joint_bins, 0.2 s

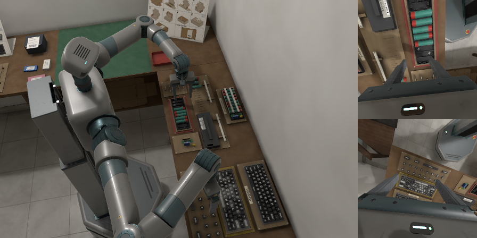R joints 44 100 -27 124 -74 100 -151, 356 -531 1050, 0 0 -100, 0 100 0, 128. L joints 84 35 -92 115 -97 87 -21, 528 127 859, 0 0 -100, -98 20 0, 76. Torso joints 667. Base. Camera 120 -959 2191, 20 57 -80, 93 -37 -4

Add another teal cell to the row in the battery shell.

128 128 127 128 128 127 127 255 128 137 129 110 130 127 101 152 128 128 128 128
